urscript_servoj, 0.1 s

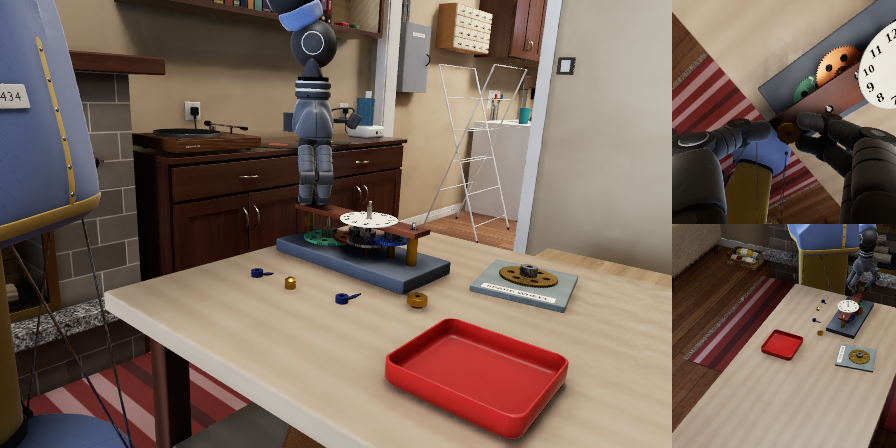R joints 130 11 -126 114 -50 25 -100, 658 43 84, 1 1 -100, 33 -95 0, 27, tips 0 -26 158, 15 24 160, -15 25 160. Torso joints 512. Camera 845 -823 278, -15 95 -26, 98 17 4
servoj([2.2665, 0.1913, -2.1997, 1.9814, -0.8735, 0.4367, -1.7420])
rq_move(209)
set_thumb([0.000, -0.026, 0.158])
set_index([0.015, 0.024, 0.160])
set_middle([-0.015, 0.025, 0.160])
set_torso([0.512])

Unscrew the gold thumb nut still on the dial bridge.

servoj([2.2339, 0.2087, -2.1583, 1.9728, -0.9318, 0.4253, -1.3417])
rq_move(210)
set_thumb([0.000, -0.025, 0.158])
set_middle([-0.015, 0.024, 0.160])
